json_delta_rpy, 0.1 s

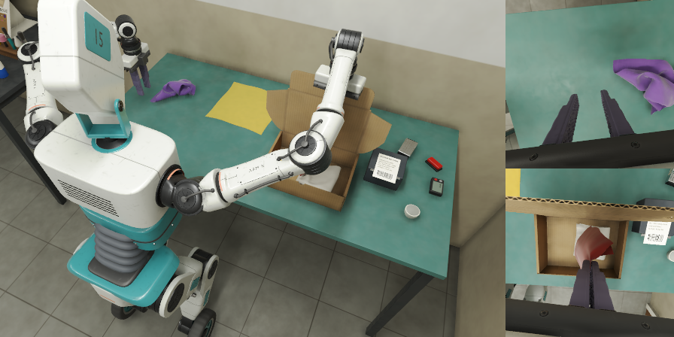R 461 -478 282, 0 0 -100, -7 -100 0, 3. L 496 266 138, 0 0 -100, 100 7 0, 40. Base. Camera -360 -579 1018, 58 25 -77, 40 -91 1

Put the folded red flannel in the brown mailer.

{"right": {"position": {"x": 0.4, "y": -4.8, "z": -4.4}, "grip": 0.00}}
